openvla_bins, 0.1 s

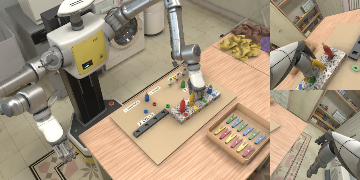R -274 217 952, 6 67 74, 57 58 -58, 104, tips 9 -10 133, 25 112 135, 7 113 135, -11 113 131. L 299 35 1260, 6 68 73, -27 -70 66, 19, tips 15 -26 134, 17 -75 135, 7 -47 80, -11 -43 71. Base. Camera 1076, -6 -68 -73

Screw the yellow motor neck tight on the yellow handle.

129 128 128 128 128 128 255 128 128 128 128 128 128 128 128 128 128 128 128 128 128 128 127 123 123 45 128 128 128 128 128 128 128 128 128 128 128 128 128 128 128
